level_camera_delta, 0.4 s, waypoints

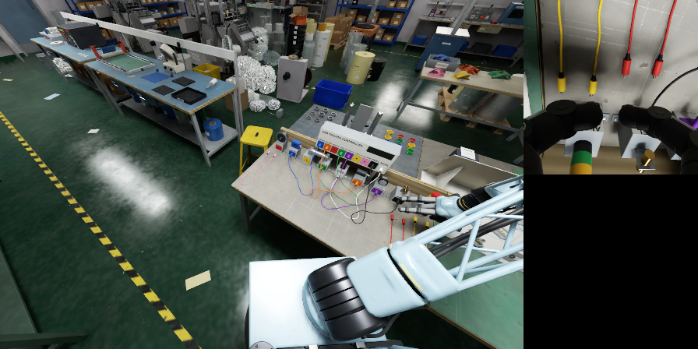R 807 776 400, 1 97 23, -90 -9 43, 14, tips 0 -20 158, 30 125 157, 0 18 160, -30 124 157. Base. Camera 901, 0 76 65, 100 0 0

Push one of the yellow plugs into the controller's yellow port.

R527553519499500500501t500500500i500501500m500500500 B500500500
